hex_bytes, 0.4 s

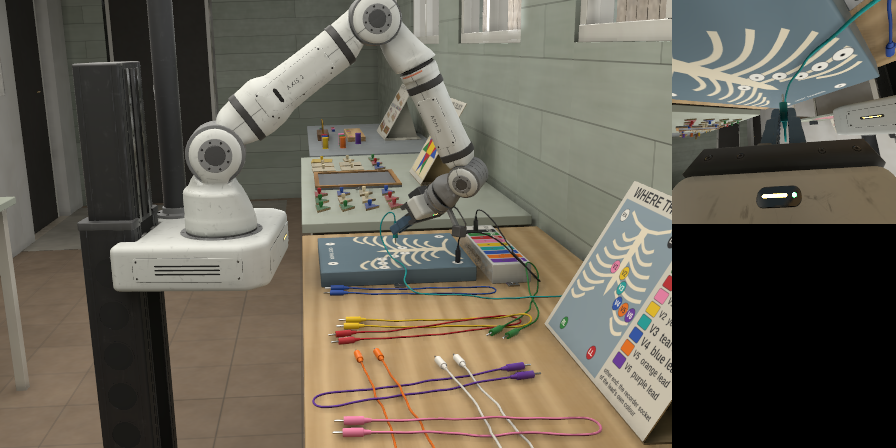R 130 408 1652, -60 60 53, -67 -2 -74, 10. Base. Camera 1312, -1 23 97, 100 3 0

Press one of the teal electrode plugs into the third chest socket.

88F7FA86F800800800FFF800800800
